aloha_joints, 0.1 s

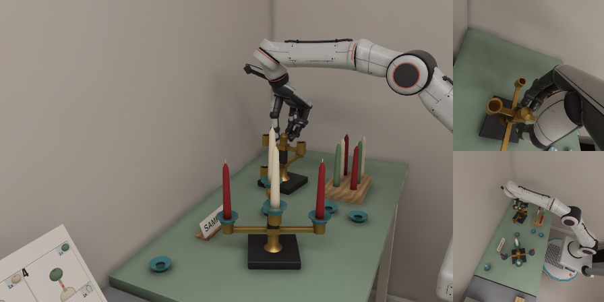R joints 2 44 49 -64 117 67, 739 -110 187, 6 18 -98, -32 -93 -19, 35, tips 21 38 176, 34 94 178, 9 95 178, -14 57 92, -30 56 83. Torso joints 368. Base. Camera 112 1088 627, 55 -76 -34, -82 -58 -3
[0.040, 0.761, 0.852, -1.114, 2.037, 1.172, 0.26, 0.021, 0.038, 0.176, 0.034, 0.094, 0.178, 0.009, 0.095, 0.178, -0.014, 0.057, 0.092, -0.030, 0.056, 0.083, 0.368, 0.000, 0.000, 0.000]

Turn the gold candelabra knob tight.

[0.045, 0.686, 0.965, -1.039, 1.855, 1.084, 0.21, 0.022, 0.042, 0.176, 0.034, 0.092, 0.178, 0.009, 0.093, 0.177, -0.014, 0.057, 0.092, -0.030, 0.056, 0.083, 0.368, 0.000, 0.000, 0.000]
